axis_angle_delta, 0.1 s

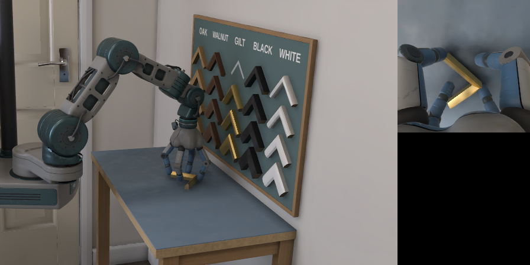R 520 84 23, -2 1 -100, 92 -39 -3, 85, tips 0 -51 157, 39 0 155, 0 53 158, -39 0 155. Base. Camera 406 -1628 641, 9 96 -27, 100 -7 5

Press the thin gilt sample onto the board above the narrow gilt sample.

position: 0.6 0.2 2.0; rotation: 0.36 -0.93 -0.08 4.1; gripper: 7.0; thumb: 0.0 1.3 -0.2; index: -0.6 0.0 -0.2; middle: 0.0 -2.1 -0.4; ring: 0.6 0.0 -0.2
base: 0.0 0.0 0.0
